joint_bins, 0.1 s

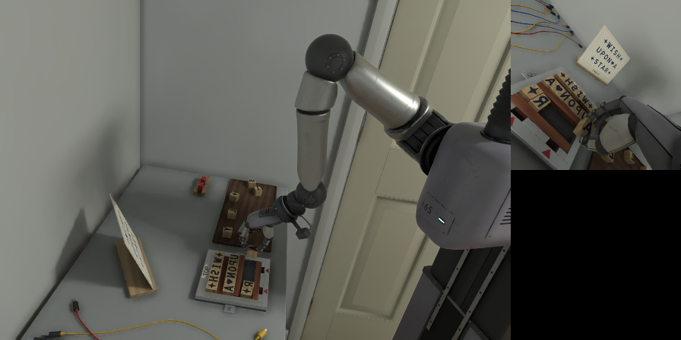R joints 126 9 -2 135 16 51 -1, 396 -212 868, 5 -3 -100, 92 -39 6, 20, tips 13 22 104, 20 55 105, 5 55 105, -8 36 47. Torso joints 821. Base. Camera 681 500 1495, -30 -82 -48, -95 27 14

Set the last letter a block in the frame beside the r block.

126 121 134 124 137 127 126 17 128 128 128 128 128 128 128 128 128 128 128 128 128 128 128 128
